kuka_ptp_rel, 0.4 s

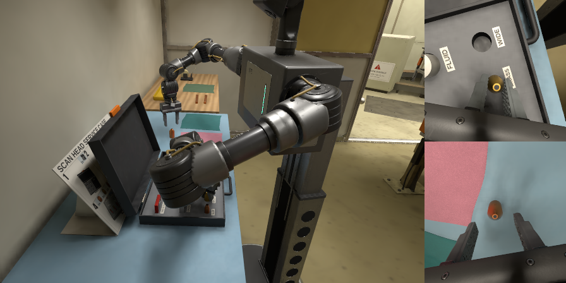R joints 98 77 -122 101 -66 -2 6, 388 -559 93, 0 0 -100, 95 30 0, 58. L joints 73 15 -106 120 -62 -14 56, 295 38 49, -23 -25 -94, -74 68 0, 23. Torso joints 851. Base. Camera 458 786 697, -20 -86 -47, -98 21 3

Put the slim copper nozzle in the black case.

R: PTP_REL {A1 -0.02, A2 -0.12, A3 0.00, A4 -0.14, A5 0.00, A6 0.08, A7 -0.01}
L: PTP_REL {A1 -0.24, A2 -0.02, A3 0.02, A4 -0.40, A5 0.03, A6 0.01, A7 -0.39}
L: GRIP(0.0)
